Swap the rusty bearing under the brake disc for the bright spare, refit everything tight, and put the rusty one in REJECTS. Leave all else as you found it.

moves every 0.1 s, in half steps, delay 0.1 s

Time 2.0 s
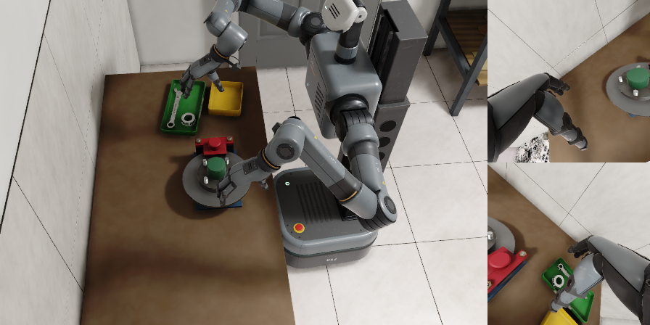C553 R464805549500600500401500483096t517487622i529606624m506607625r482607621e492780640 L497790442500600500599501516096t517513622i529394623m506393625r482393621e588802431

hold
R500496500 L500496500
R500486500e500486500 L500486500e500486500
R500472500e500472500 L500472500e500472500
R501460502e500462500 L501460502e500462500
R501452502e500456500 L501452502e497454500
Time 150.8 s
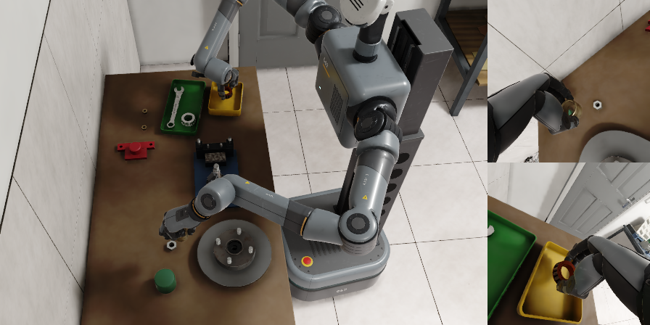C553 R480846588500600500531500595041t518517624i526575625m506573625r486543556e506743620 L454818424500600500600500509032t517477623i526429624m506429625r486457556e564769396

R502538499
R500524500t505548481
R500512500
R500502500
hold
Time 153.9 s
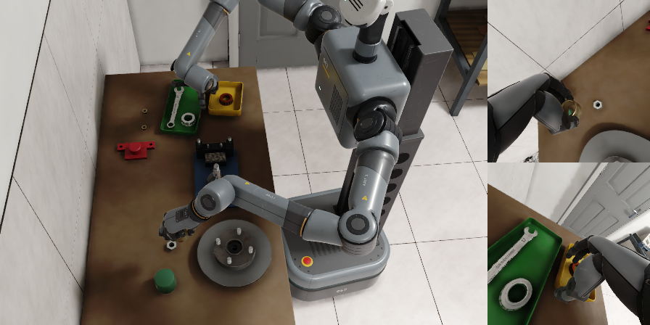C553 R463840574501600500519500598067t517505623i527588624m506588624r487540566e497744609 L454819424500600500600500509032t517477623i526429624m506429625r486457556e564769396

R430512445500486503500
R448512459500490503500
R467510473500492500500
R484506489
R496502498
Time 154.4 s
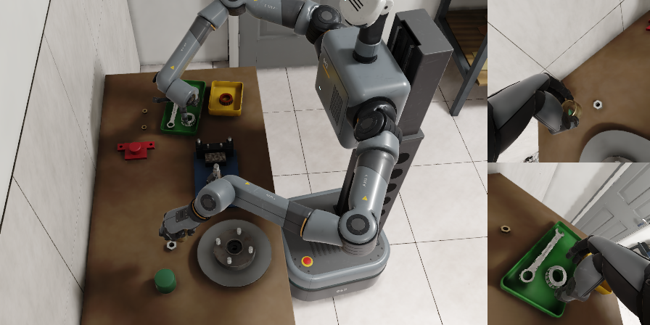C553 R446843560501600500508500600066t517505623i527588624m506588624r487540567e489749593 L454819424500600500600500509032t517477623i526429624m506429625r486457556e564769396

R501500502500500503500
hold
hold
hold
R501514504t500502500i500499500m500499500
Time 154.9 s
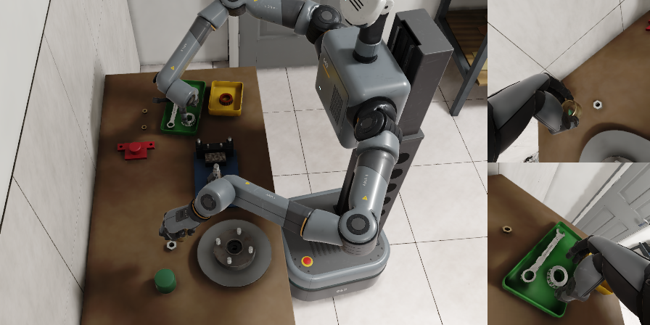C553 R446843561500600500508500600066t517505623i527588624m506588624r487540567e489749593 L454819424500600500600500509032t517477623i526429624m506429625r486457556e564769396

R503528508
R505536506
R504534505
R502530503
R501522502
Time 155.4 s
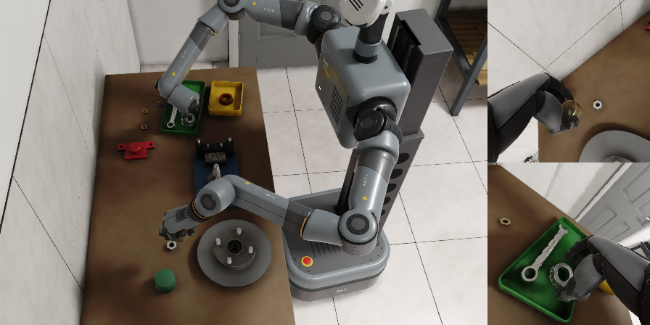C553 R446851562500600500508500600064t517507623i527587624m506587624r487540567e488753592 L454819424500600500600500509032t517477623i526429624m506429625r486457556e564769396

R502512499
hold
R500500500
hold
Rt500504500i500497500m500497500
R500500500t500506500i499494500m500495500
R500502500t500506500m500495500
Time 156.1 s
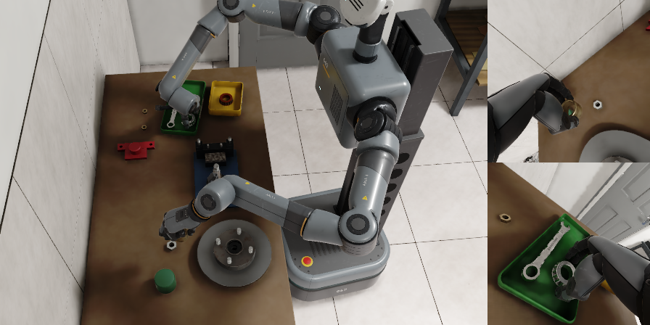C553 R446853562500600500508500600061t517508623i527586624m506586624r487540567e488755592 L454819424500600500600500509032t517477623i526429624m506429625r486457556e564769396

Rt500505500i499495500m500495500
Rt500504500i500495500m500495500
Rt500504500i500495500m500495500
Rt500499500i500495500m500495500
Ri500495500m500495500
